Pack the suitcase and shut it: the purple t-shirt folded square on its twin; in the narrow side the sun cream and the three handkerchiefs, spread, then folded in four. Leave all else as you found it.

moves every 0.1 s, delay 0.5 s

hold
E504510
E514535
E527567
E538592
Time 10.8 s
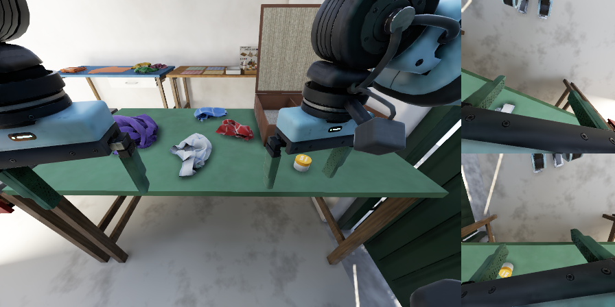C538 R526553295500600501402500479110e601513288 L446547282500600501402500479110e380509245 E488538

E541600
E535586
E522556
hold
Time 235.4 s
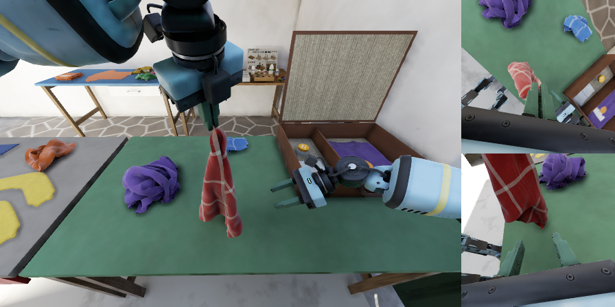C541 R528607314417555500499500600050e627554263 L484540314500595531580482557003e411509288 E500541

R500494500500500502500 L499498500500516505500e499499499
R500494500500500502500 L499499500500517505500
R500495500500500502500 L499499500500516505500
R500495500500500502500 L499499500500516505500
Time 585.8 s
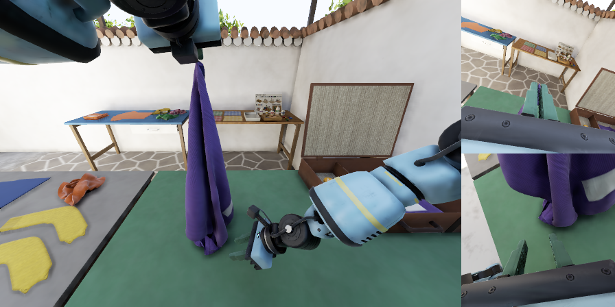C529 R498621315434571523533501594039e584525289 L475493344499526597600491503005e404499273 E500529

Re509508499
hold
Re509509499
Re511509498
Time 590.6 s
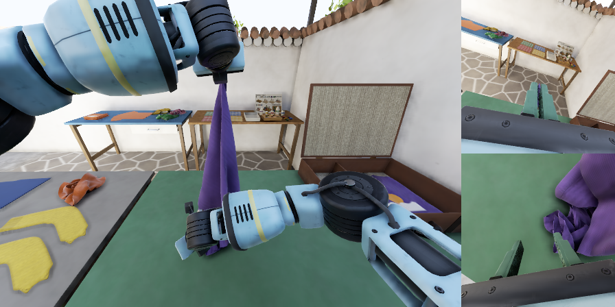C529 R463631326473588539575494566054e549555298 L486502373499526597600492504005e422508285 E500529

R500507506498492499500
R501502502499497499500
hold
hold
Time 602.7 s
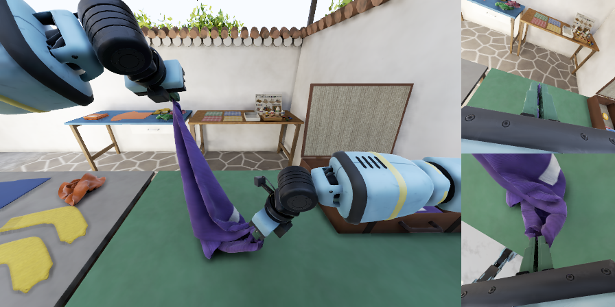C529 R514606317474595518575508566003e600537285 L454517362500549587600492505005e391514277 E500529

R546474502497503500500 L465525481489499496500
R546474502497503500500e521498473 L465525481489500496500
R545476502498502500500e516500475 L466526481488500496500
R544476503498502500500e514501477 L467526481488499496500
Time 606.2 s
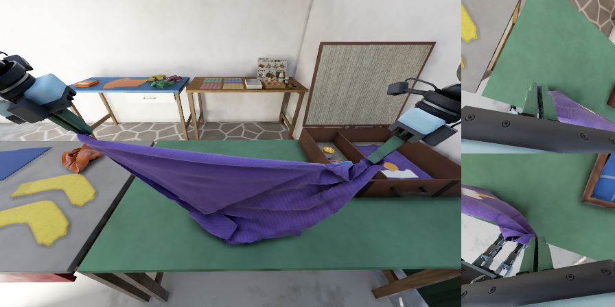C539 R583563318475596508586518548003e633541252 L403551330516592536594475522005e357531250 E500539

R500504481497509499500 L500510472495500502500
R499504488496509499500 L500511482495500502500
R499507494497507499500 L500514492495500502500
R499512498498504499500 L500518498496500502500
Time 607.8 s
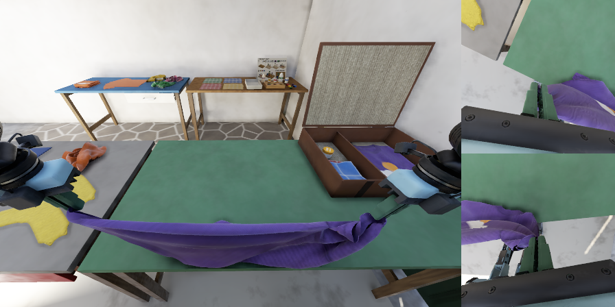C539 R581588294482598501598518507003e639547235 L404583297503599513596494527005e351541235 E500539

hold
hold
hold
hold
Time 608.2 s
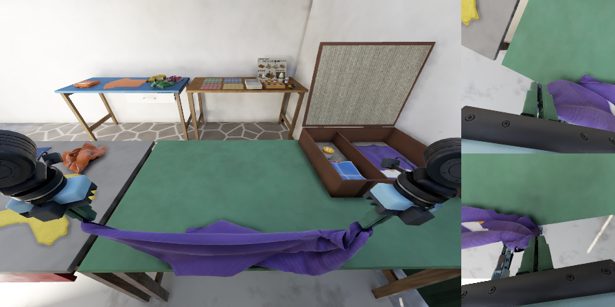C539 R580598294483598500598517502003e639549235 L404594297501600509596497527005e351543237 E500539

hold
hold
hold
hold
hold
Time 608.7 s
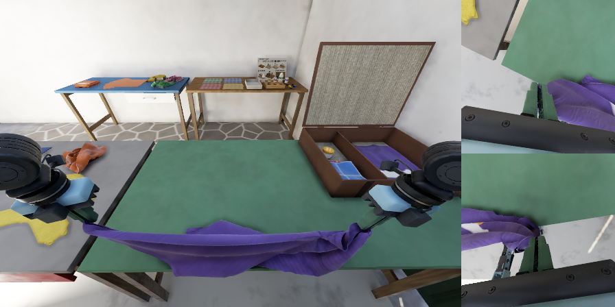C539 R581599295482598500598518501003e639549235 L404596297500600508596498527005e351543237 E500539

hold
hold
hold
hold
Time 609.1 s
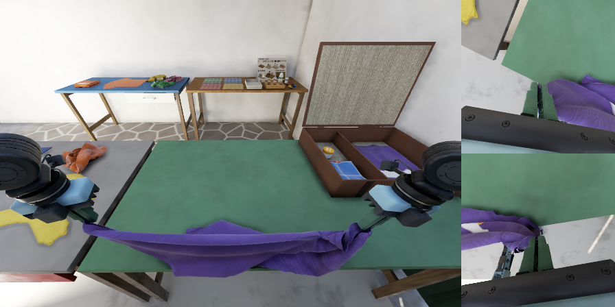C539 R581599295482598500598518501003e639549235 L404596297500600508596498527005e351543237 E500539

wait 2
R499504507 L500509508500499500500
R498508514501500500500 L500519517500498500500
R498511520e496501515 L501525524500498500500
R498512524502500500500 L501528527500498500500
R497514526 L501531530500498500500
R497515527502501500500 L501533533501498500500e512504528
R498514528 L502532534501498500500e514504529
R497514528502500500500 L502530535501498499500
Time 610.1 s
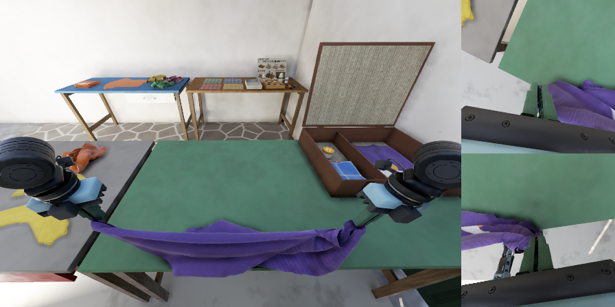C539 R580602298482598500598518501003e638550238 L404601302500600508596498529005e352544240 E500539

R497513526502500500500 L502527534500497499500
R498511524 L502524532500497500500
R498509522 L503519531501497500500
R497508521502500500500 L503516530502497500500
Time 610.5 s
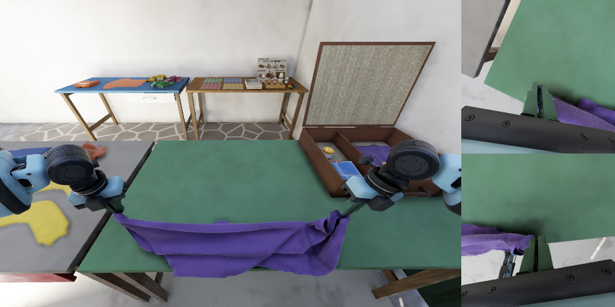C539 R579608310483598503598517501003e636551246 L405614315500600508595498532005e356545251 E500539

R497508521 L503515530502496500500
R498508521e490501515 L504514532502496500500e520506522
R498507521501501500500 L505514533501496499500e522506522
R498506521 L505513532501496499500
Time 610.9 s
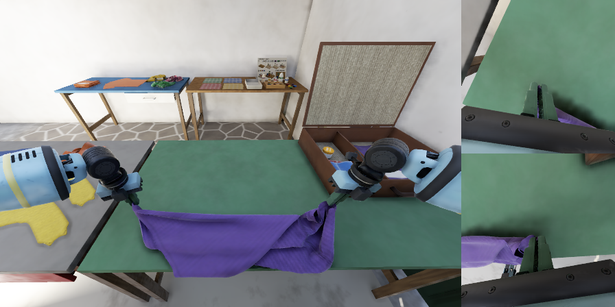C539 R578613321482598504598518501003e632554254 L405626330500600508593497535005e363549264 E500539

R498507519 L504513529501496500500
R497505518501500500500 L504509529502496500500
R498505516 L505509526502496500500
R498504514501500500500 L505508522502496500500
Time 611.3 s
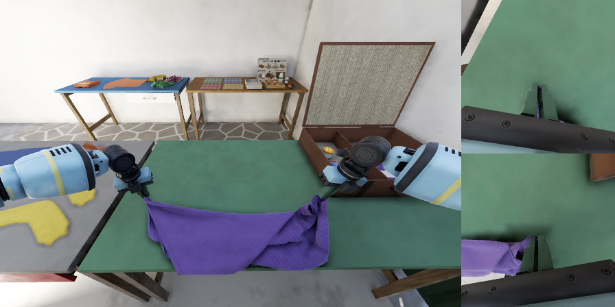C539 R577617330482598506598518502003e628556261 L407632344500599510591496540005e371553273 E500539

R498503511502500500500 L504505518502496500500
R499502508 L502503514501497500500
L501501507501498500500
R500500502
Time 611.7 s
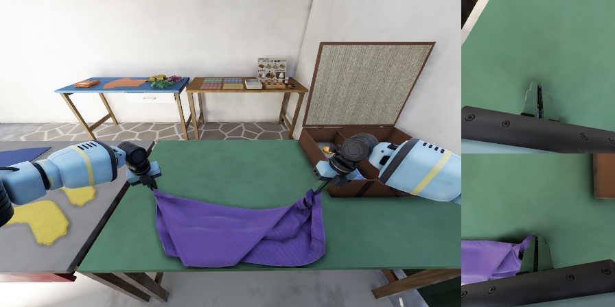C539 R576619338482598507598517501003e623558267 L408636355500599511589495545005e382557282 E500539

hold
hold
hold
hold
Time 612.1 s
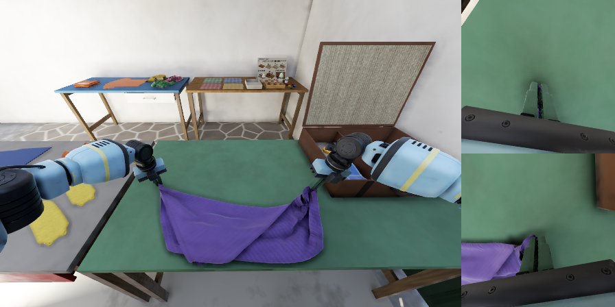C539 R575620343482598508598517502003e620559270 L410639364500599513586493550005e390561286 E500539

L499501501
hold
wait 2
L500500500500500500510
L500500500500500500509
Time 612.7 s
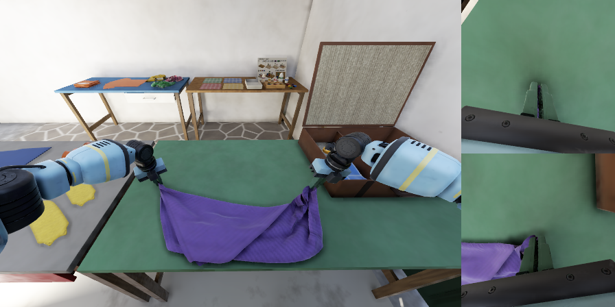C539 R575621343483598508598517502003e620559270 L410639364500599514586493550005e390561286 E500539

hold
L500500500500500500497
L500500500500500500493
hold
L500500500500500500508
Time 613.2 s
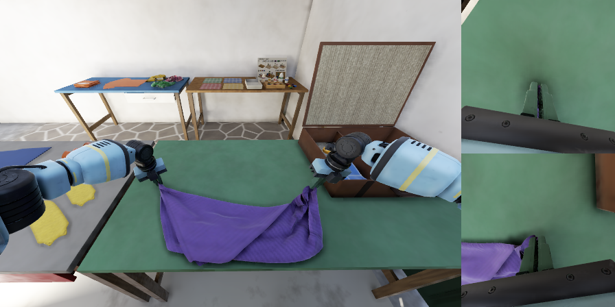C539 R575620343483598508598517502003e620559270 L410639364500599514586493550008e390561287 E500539

hold
hold
hold
L500500500500500500513
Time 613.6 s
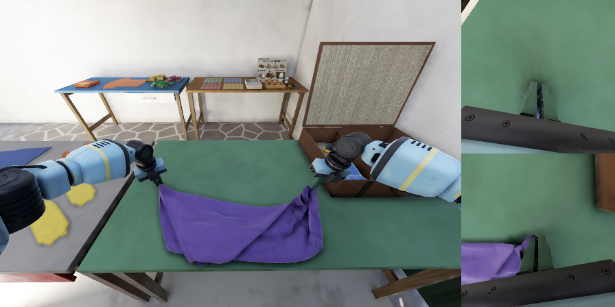C539 R575620343483598508598517502003e620559270 L410639364500599514586493550006e390561287 E500539

hold
L500500500500500500514
hold
hold
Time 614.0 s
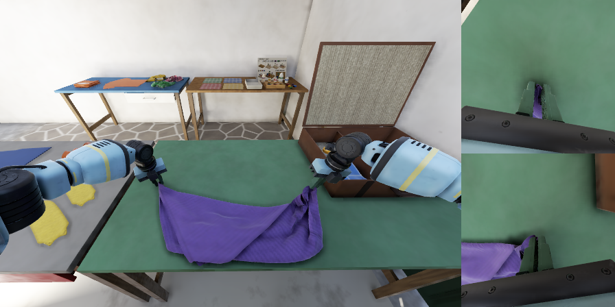C539 R575620343483598508598517502003e620559270 L410639364500599514586493550014e390561287 E500539

R498496499501500500500 L498496500499498500500
R496489498503501500500 L496490501498495499500
R493478497505501500500 L493481502498493499500
R489469496506500500500e506486495 L490474503498492499500e499485501
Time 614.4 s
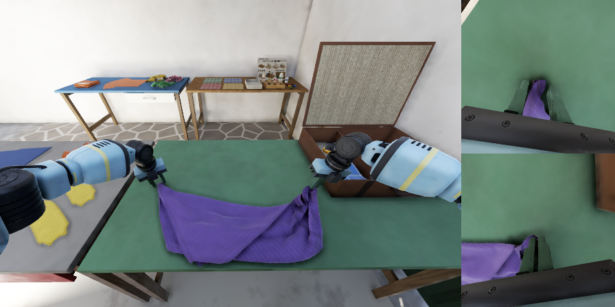C539 R575620343483598508598517502003e620559270 L410639364500599514586493550040e390561287 E500539

R487464495505500500500 L490470503498492499500
R486462495505501500500 L492471502497492499500
R486465495506501501500 L495476499497490499500
R486465496509501501500 L499477497498487497500
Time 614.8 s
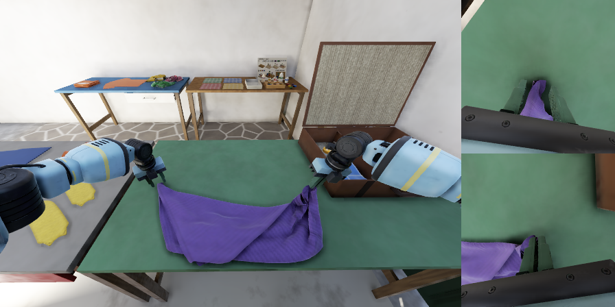C539 R574619343483598510598517502003e621558269 L409638364500599513585494552041e390560287 E500539

R485466495510501501500 L500479491499485496500
R484466495510501501500 L500479486499484496497
R484465495511501501500 L499480480498484496500
R484465495511501501500e502487497 L499480477498484495500e477487483
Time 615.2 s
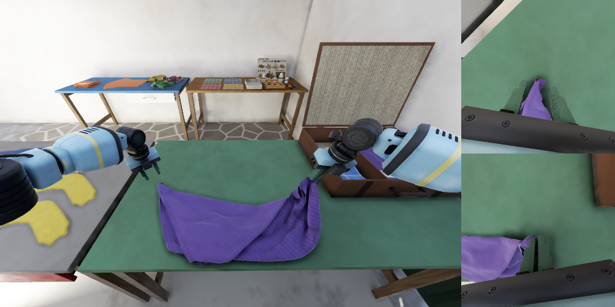C539 R569604341483597519598517502003e623553268 L405626365500600509577494563041e389555287 E500539

R482464494510500501500 L500481474498484495500e476487480
R482465494510500500500 L500482472498484496500
R481465494511501501500 L500484470498484496500
R481463495511501501500 L500485469498484495500
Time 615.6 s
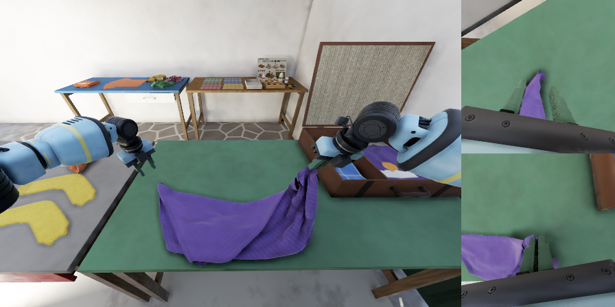C539 R562589339482593533598518503003e625549266 L405616362504600508561492579038e384550284 E500539

R481463495510501501500 L500487469498484495500
R481463495510501501500 L499489470498484496500
R480463496511501501500 L500492473498484496500
R480463497511501501500 L500494474498484495500e485497477
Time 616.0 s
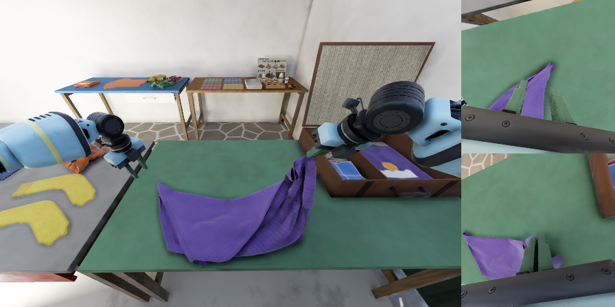C539 R555573337481586548598518506003e625544265 L405608351509599507540490591038e374545276 E500539

R479462497511501501500 L501497476498485495500
R478460497511501501500e486479510 L503499478499486494497
R476457497511500501500 L507500478499487494497
R474455497512500501500 L510499478498487494500
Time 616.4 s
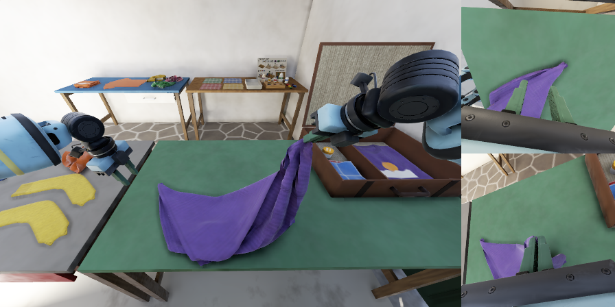C539 R547559335481578560598519507003e623539268 L405603339513599507519490598038e364544265 E500539

R473454497512501502500 L513500478498487494500
R473454498511501502500 L514500479499487493500
R474456498511501502500 L515500480499487493500
R477460498512501502500 L515500482498487494500
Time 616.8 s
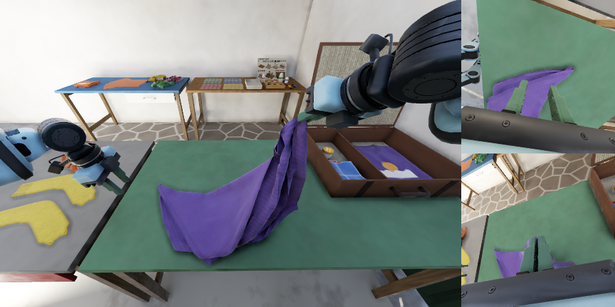C539 R537540333480565574598519509003e617531272 L406601326520598510492492599037e358543255 E500539

R480467498512500502500 L513500486498487494500
R485474499512500502500e488487501 L511500489499487494500
R490483499509500501500 L507500493499491495500
hold
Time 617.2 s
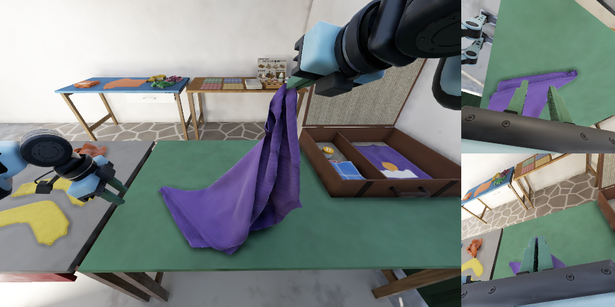C539 R525520332480551584597520512003e607521278 L411601317527596513471495596035e354545247 E500539

hold
L500500500500500500500
hold
hold
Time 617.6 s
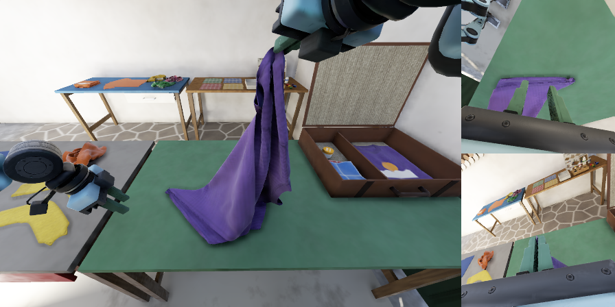C539 R516505331479535591597520514003e600514280 L417601310532593517452501588035e352546241 E500539

L500500500
hold
hold
hold
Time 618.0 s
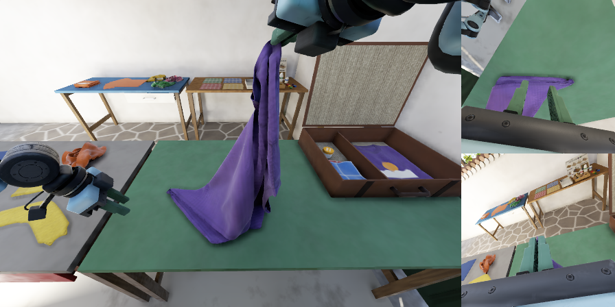C539 R515503330479532592597520515003e599513280 L418601310534592517450502586035e352546240 E500539

hold
hold
hold
hold
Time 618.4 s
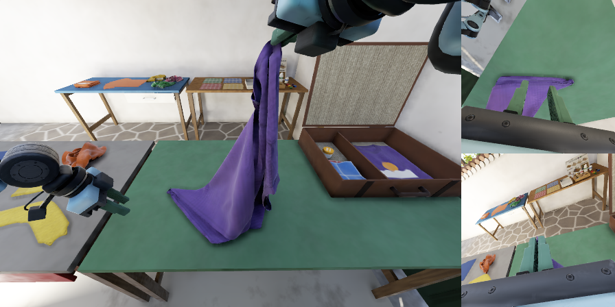C539 R515503330479532592597520515003e599513280 L418601310534592517450502586035e352546240 E500539

hold
hold
hold
hold
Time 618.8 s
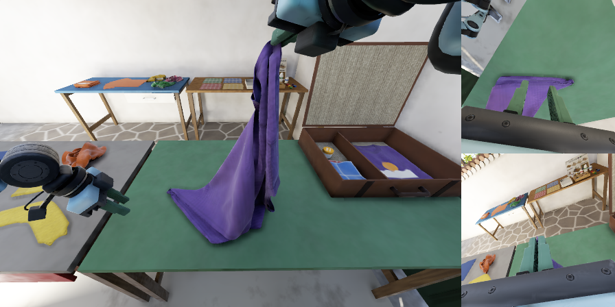C539 R515503330479532592597520515003e599513280 L418601310534592517450502586035e352546240 E500539

hold
hold
hold
hold
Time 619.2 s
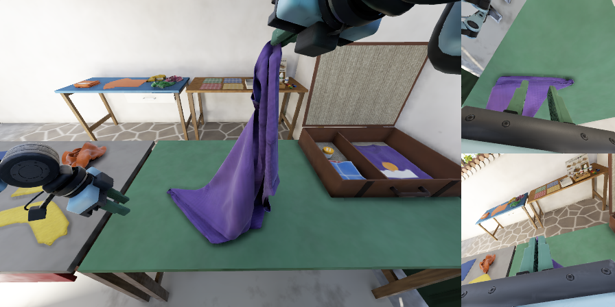C539 R515503330479532592597520515003e599513280 L418601310534592517450502586035e352546240 E500539

hold
hold
hold
hold
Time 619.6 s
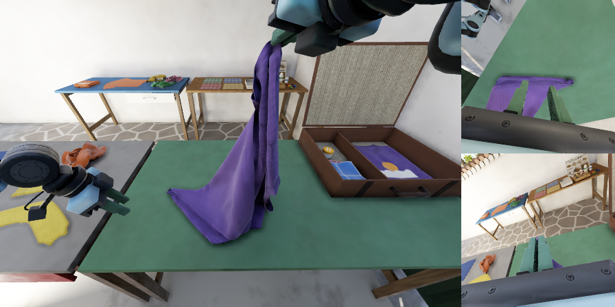C539 R515503330479532592597520515003e599513280 L418601310534592517450502586035e352546240 E500539

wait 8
R501490504502498502500
R501480508503497504500
R502472511503496504500
R503467512503495504500
R503463513503495504500
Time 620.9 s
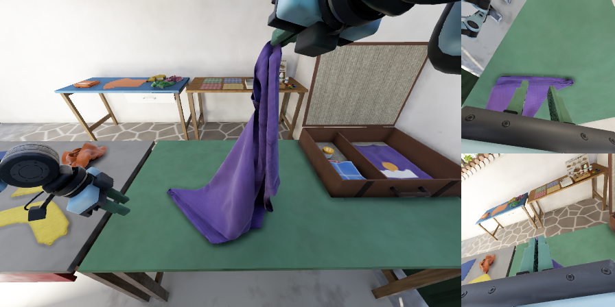C539 R515503330479532592597520515003e599513280 L418601310534592517450502586035e352546240 E500539

R503463514504496504500
R503463514504496505500
R502466513504495505500
R502472510504495504500
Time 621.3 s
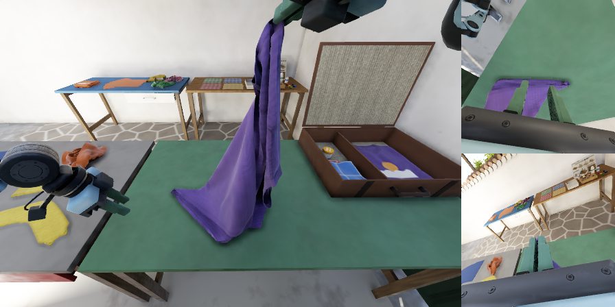C539 R516494334473528592595524521003e600513279 L418601310534592517450502586035e352546240 E500539

R502479508503496504500
R501488504
R500496501501499501500
hold
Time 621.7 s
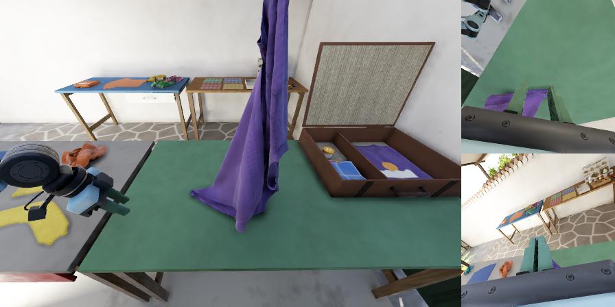C539 R517478340465521591592529528003e599511279 L418601310534592517450502586035e352546240 E500539

hold
hold
hold
hold
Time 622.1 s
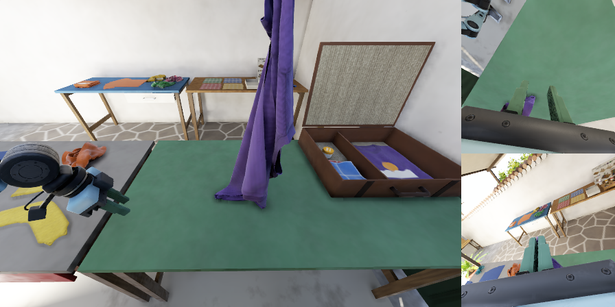C539 R518471343460517590589531533003e598511279 L418601310534592517450502586035e352546240 E500539

hold
R500500500
hold
hold
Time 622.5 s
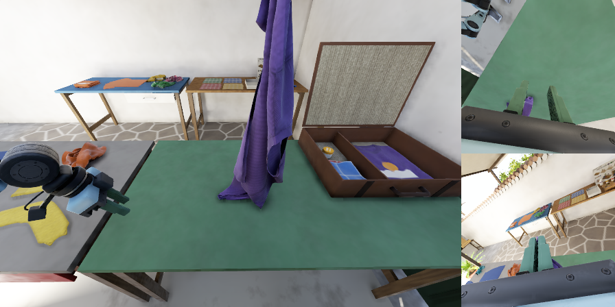C539 R518471343460516590589531534003e598511279 L418601310534592517450502586035e352546240 E500539

hold
hold
hold
hold
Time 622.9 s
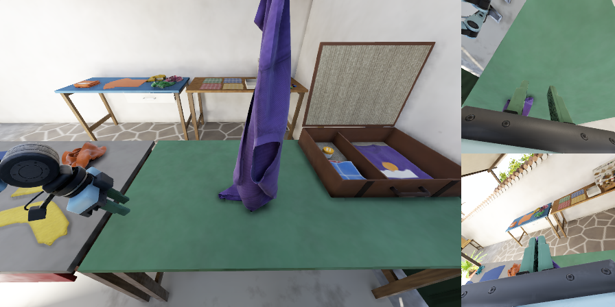C539 R518471343460516590589531534003e598511279 L418601310534592517450502586035e352546240 E500539

hold
hold
hold
hold
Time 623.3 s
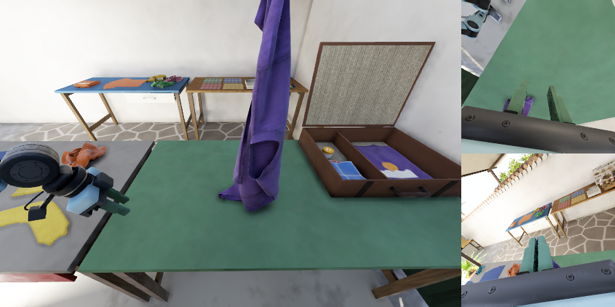C539 R518471343460516590589531534003e598511279 L418601310534592517450502586035e352546240 E500539

hold
hold
hold
hold
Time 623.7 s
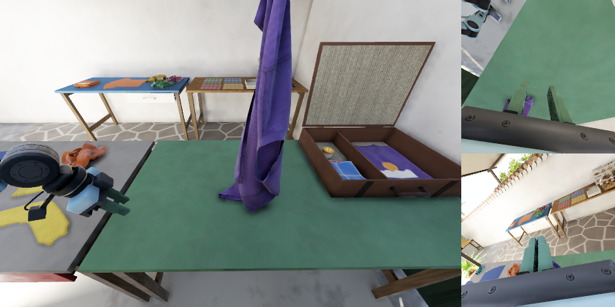C539 R518471343460516590589531534003e598511279 L418601310534592517450502586035e352546240 E500539

hold
hold
hold
hold
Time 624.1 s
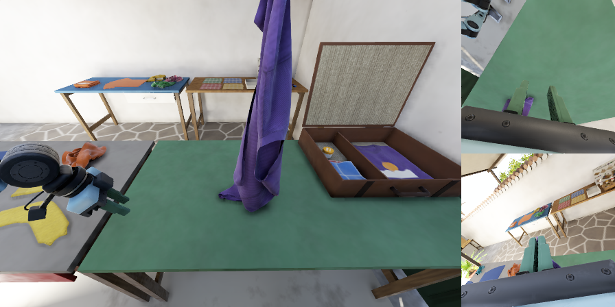C539 R518471343460516590589531534003e598511279 L418601310534592517450502586035e352546240 E500539

hold
hold
hold
hold
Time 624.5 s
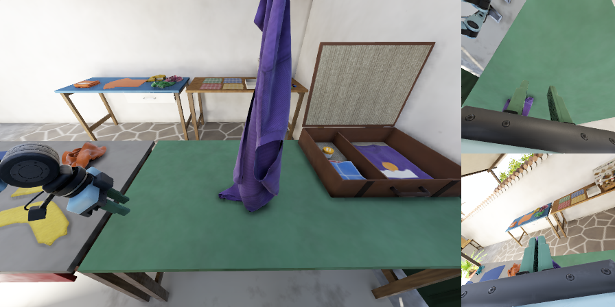C539 R518471343460516590589531534003e598511279 L418601310534592517450502586035e352546240 E500539

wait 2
L511501503502501496500
L523502507503502492500
L534504511504503491500e505499516
L540504513504503491500
L545504515504503491500
L548505515504503491500
L549504516504503491500
L548504515504503491500e518505531
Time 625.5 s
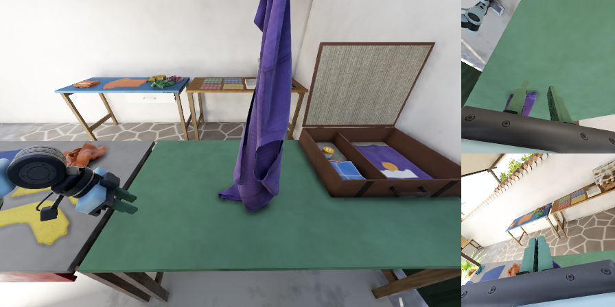C539 R518471343460516590589531534003e598511279 L424602312541589519452503587035e353547242 E500539

L545505514505503491500e518505528
L541504513505502491500e517508524
Re501498498 L532503511504502491500e513510517
L524502507504503491500
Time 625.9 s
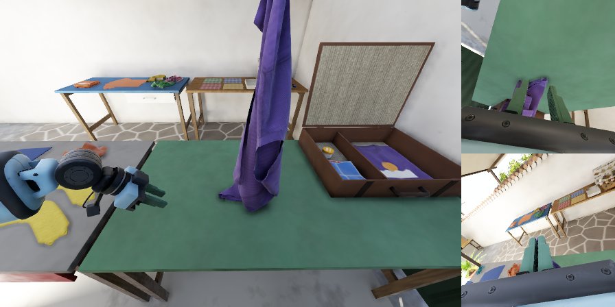C539 R518471343460516590589531534003e598511279 L444604319553582522456504590035e358548254 E500539

L512500504503502494500
L503500501
hold
hold
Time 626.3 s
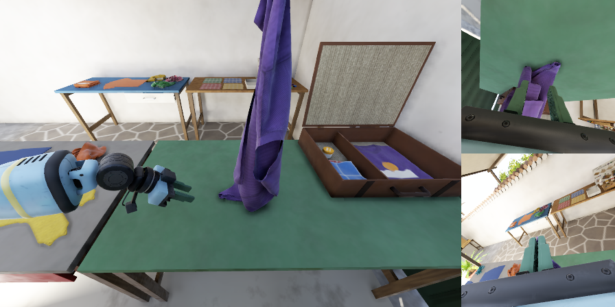C539 R518471343460516590589531534003e598511279 L463605325564572525461503592035e366550266 E500539

L500500500
hold
hold
hold
hold
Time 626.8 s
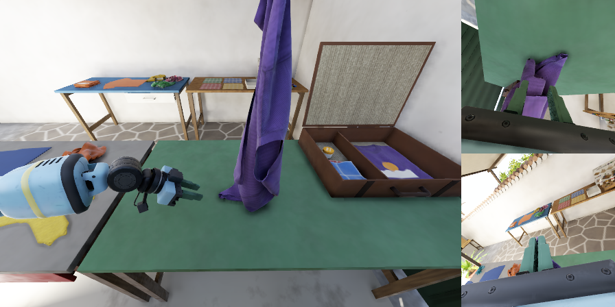C539 R518470343460516590589531534003e598510279 L468606326570567526463503593035e368553269 E500539

L502501498502494499500
L504501495504488499500
L507500492504487498500
L509499491504487498500
L510499491505486498497e501528496
L512499492506484497500e506534498
L513500492506483497500
L515499492506483497500
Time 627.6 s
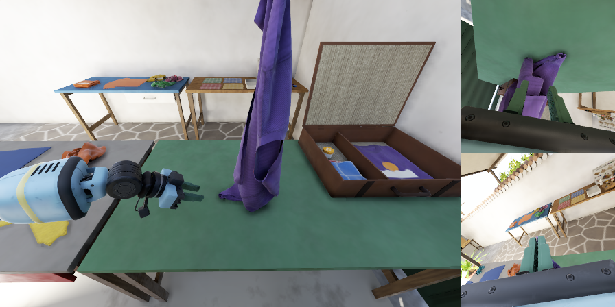C539 R518470343460516590589531534003e598510279 L468606325567566533455501589035e367553268 E500539

L515499493506483497500
L515498495507483497500
L515499497507483497500
L516499499506483496500
